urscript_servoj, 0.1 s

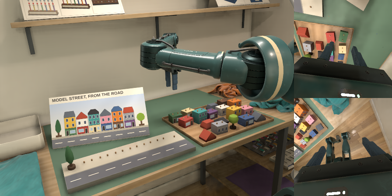R joints 136 66 -107 118 122 -98 60, 347 -262 1098, 1 12 -99, -12 -99 -12, 110. L joints 103 57 -99 86 97 -93 -49, 503 351 970, -1 1 -100, 98 21 -1, 54. Torso joints 349. Base. Camera -556 619 1290, 94 -13 -32, -16 -98 -7
servoj([2.3748, 1.1514, -1.8711, 2.0508, 2.1291, -1.7127, 1.0423]) # right
rq_move(0) # right
servoj([1.8022, 0.9893, -1.7338, 1.5007, 1.6925, -1.6204, -0.8543]) # left
rq_move(129) # left
set_torso([0.349])
set_base([0.000, 0.000, 0.0000])

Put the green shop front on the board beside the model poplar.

servoj([2.3747, 1.1514, -1.8710, 2.0497, 2.1298, -1.7131, 1.0416]) # right
servoj([1.7068, 0.9673, -1.7717, 1.5011, 1.6521, -1.4950, -0.8394]) # left
set_base([0.000, 0.000, 0.0001])
